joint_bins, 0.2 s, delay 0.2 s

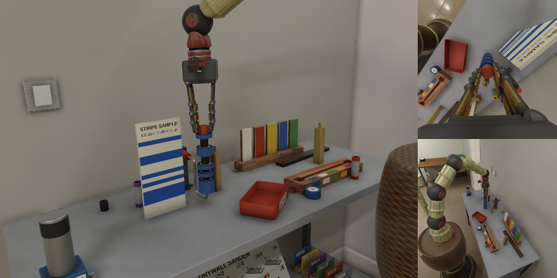R joints -28 20 23 80 0 57 79, 589 299 244, -1 0 -100, 78 63 -1, 30. Torso joints 296. Camera -116 905 442, 72 -64 -25, -67 -74 -4

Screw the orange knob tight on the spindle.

128 128 128 127 128 129 214 44 128
